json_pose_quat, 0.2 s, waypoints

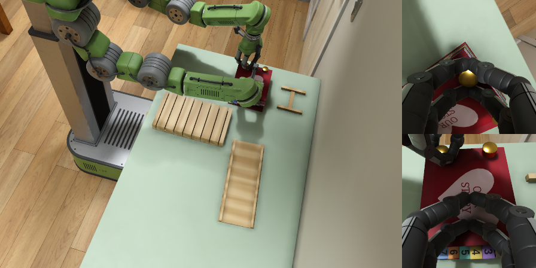R 633 -7 73, 3 71 -70, 100 -3 1, 0, tips 19 -5 146, 18 8 146, -18 6 145, -18 -7 145. L 592 106 63, 0 0 -100, 60 80 0, 0, tips 19 4 145, 18 -6 146, -18 -4 146, -18 5 146. Base. Camera 627 -961 1219, -9 51 -85, 96 26 6
{"right": {"position": [0.633, -0.007, 0.073], "rotation": [0.263, -0.661, -0.644, -0.281], "gripper": 0.000, "thumb": [0.019, -0.005, 0.146], "index": [0.018, 0.008, 0.146], "middle": [-0.018, 0.006, 0.145], "ring": [-0.018, -0.007, 0.145]}, "left": {"position": [0.592, 0.106, 0.063], "rotation": [0.002, 0.314, 0.949, 0.000], "gripper": 0.000, "thumb": [0.019, 0.004, 0.145], "index": [0.018, -0.006, 0.146], "middle": [-0.018, -0.004, 0.146], "ring": [-0.018, 0.005, 0.146]}, "base": [0.000, 0.000, 0.000]}

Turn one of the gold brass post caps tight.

{"right": {"position": [0.630, -0.007, 0.058], "rotation": [0.268, -0.660, -0.647, -0.273], "thumb": [0.019, -0.002, 0.145], "index": [0.018, 0.005, 0.144], "middle": [-0.018, 0.002, 0.145], "ring": [-0.018, -0.002, 0.145]}, "left": {"position": [0.593, 0.106, 0.062], "rotation": [0.001, 0.696, 0.718, -0.002], "thumb": [0.019, -0.018, 0.131], "index": [0.018, 0.029, 0.123], "middle": [-0.018, 0.028, 0.123], "ring": [-0.018, -0.027, 0.123]}, "base": [0.000, 0.000, 0.001]}
